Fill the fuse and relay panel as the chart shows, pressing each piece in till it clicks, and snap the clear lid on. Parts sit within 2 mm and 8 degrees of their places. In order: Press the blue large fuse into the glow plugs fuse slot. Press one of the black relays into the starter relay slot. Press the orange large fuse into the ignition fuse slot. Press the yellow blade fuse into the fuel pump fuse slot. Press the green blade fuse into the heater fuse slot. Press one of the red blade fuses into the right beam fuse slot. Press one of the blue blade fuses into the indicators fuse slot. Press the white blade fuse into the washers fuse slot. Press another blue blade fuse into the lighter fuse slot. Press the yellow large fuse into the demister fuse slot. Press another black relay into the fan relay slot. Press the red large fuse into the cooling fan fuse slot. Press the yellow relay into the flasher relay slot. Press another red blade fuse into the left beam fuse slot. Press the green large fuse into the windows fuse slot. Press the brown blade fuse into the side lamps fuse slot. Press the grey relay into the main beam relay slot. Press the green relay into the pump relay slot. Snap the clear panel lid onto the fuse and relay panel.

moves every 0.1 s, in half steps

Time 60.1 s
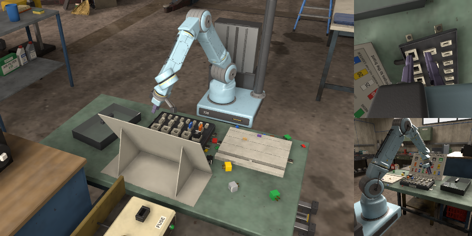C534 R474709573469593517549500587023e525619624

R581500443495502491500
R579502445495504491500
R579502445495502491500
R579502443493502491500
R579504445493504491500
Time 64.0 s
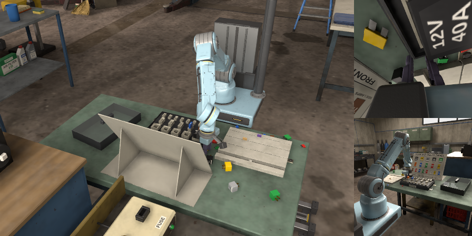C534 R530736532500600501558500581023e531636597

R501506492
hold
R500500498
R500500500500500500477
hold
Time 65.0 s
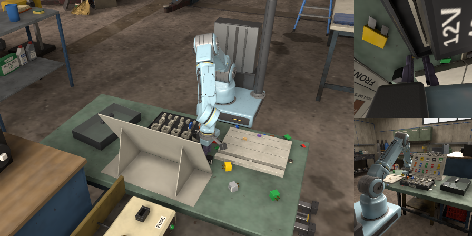C534 R530737531500600501558500581018e532637596

R505474497
R509454495e504482515
R511446496500498500500
R512460500500488500500
R518484503500478500500
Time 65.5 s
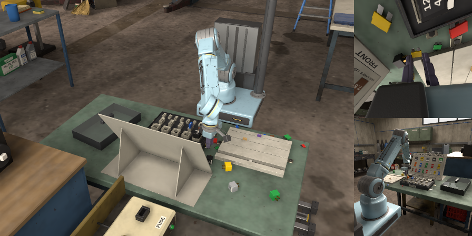C534 R533726530500600500553500585018e533633600

R526498504500472500500
R536500505500468500500
R547500509500466500500
R557502511500466500500
R563504511500466498500
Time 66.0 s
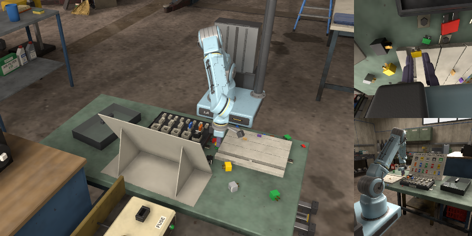C534 R545726532499600500525500597018e536631600

R563508509502466498500
R551510508500466500500e509504493
R543512508500466500500
R529512506500468500500
R522512503500474500500
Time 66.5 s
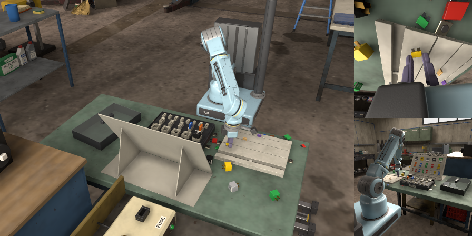C534 R557729534499600500494500600018e539631599

R510516501500484500500
R502518500
R500516500
R500512500500500500510
R500506500500500500506
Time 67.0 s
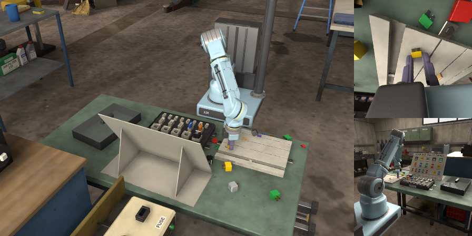C534 R558732534499600500489500599021e539633597

hold
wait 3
R500502498
R500496498
R500484498
R500476498
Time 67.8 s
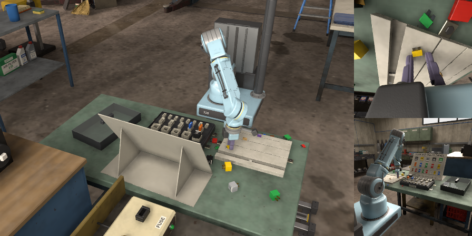C534 R558731534499600500489500599024e539633598

R500484500
R500494500
hold
hold
R500500500501488496500
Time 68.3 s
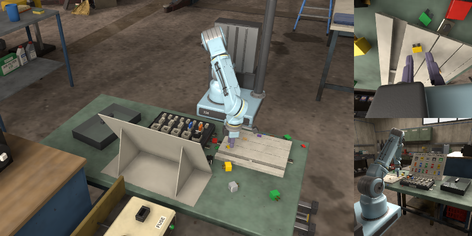C534 R558729534499600500489500599024e540632598

R500500500501476492500
R498500500501470490500
R500498500504466488500
R500498502506464489500
R500498502504464488500e468518495
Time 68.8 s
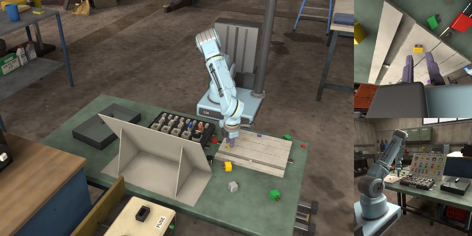C534 R558728534508600504462499593024e533634598

R502500502503464490500
R500500502505464491500
R502498500507464491500
R500500502507466491500
R500498502507464491500
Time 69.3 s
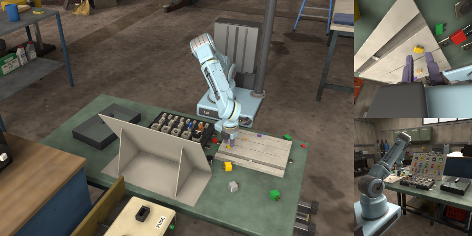C534 R558728535514598513433499575024e528639596

R500498502509464491500
R500500502509466493500
R502500502509464493500e496522485
R502498502509464493500
R500498502509464495500
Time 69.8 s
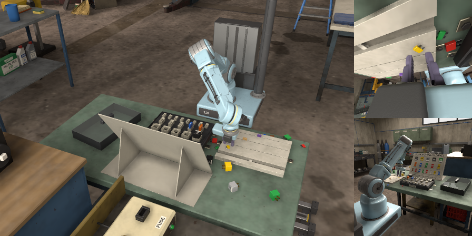C534 R558727535514596526412500548024e527645592

R501500504511464496500
R501500504511464496500
R502500502510464498500
R499498504510466498500
R501498504512466498500
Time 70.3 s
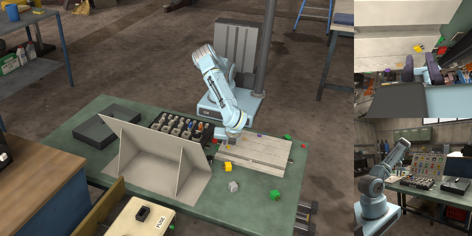C534 R558727536506592539401500516024e531649588

R499498504512464500500
R501500504510464501500
R501500504510464501500e520510487
R499500504512464502500
R500500502512464502500
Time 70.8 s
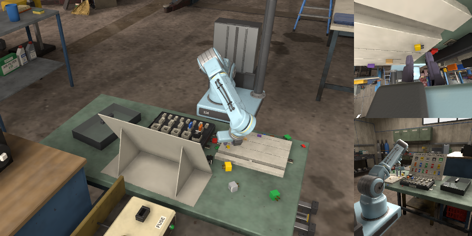C534 R558727537491587548402500482024e537651584

R501498504510464501500
R501498504510464503500
R499498504511464506500
R502498502511464506500
R501500504509464505500
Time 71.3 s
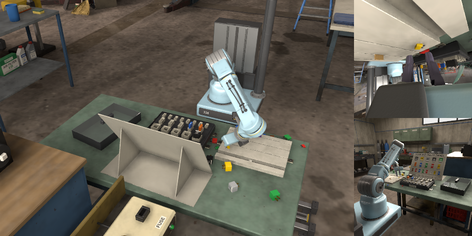C534 R558726538471582550413500450024e545651581

R501500504509464505500
R499500504509464507500
R500500502509464507500e522494501
R500498502507464507500
R500498502507464509500
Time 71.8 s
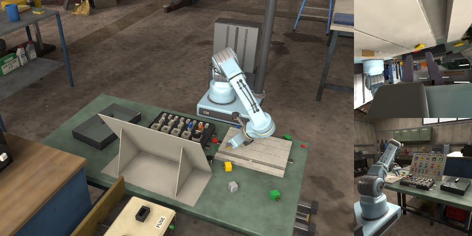C534 R558726539451575543435501424024e552649581

R502498502507464509500
R502500502505464509500
R500500502505464509500
R500498502504464511500
R500498502504464511500e511486508
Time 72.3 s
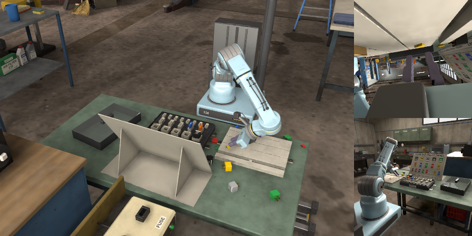C534 R558726540432568527464500407024e558645583

R500500502502464510500
R500500502502464510500
R502500502502464510500
R500500500501464510500
R500500500501466510500
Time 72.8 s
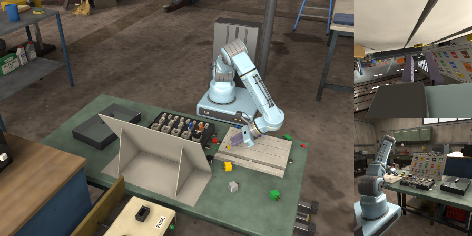C534 R558726540420560503497501400024e561641586

R502498500499474508500
R502500500499484504500
hold
R498500500
hold
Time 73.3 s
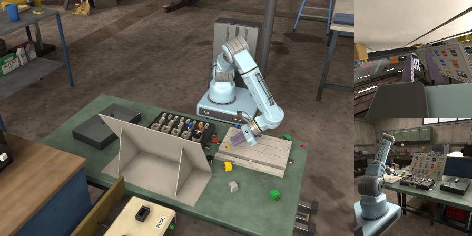C534 R559726540418557492510500401024e562639587

hold
R490508499
R482518497
R482522497e483516489
R488518498
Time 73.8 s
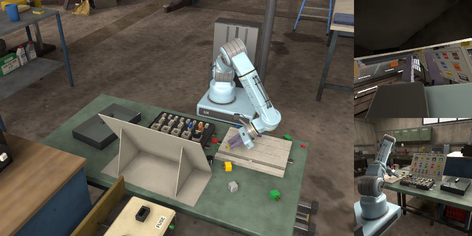C534 R555730540418557492510501401024e560641586

R494510499
hold
hold
R500502500500500500476
hold
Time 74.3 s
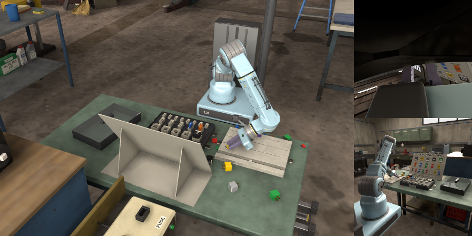C534 R555730540418557492510500401019e560642585

R500500500
hold
hold
hold
R500488500
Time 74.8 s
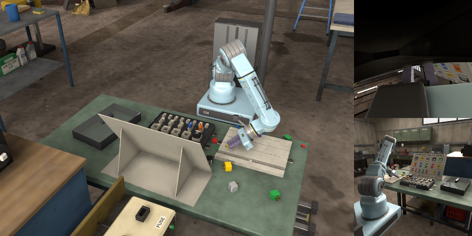C534 R555730540418557492510501401018e560642585

R500478502500502498500
R494474511500504488500
R489476521501508478500
R483474532502512470500
R480474539503512466500
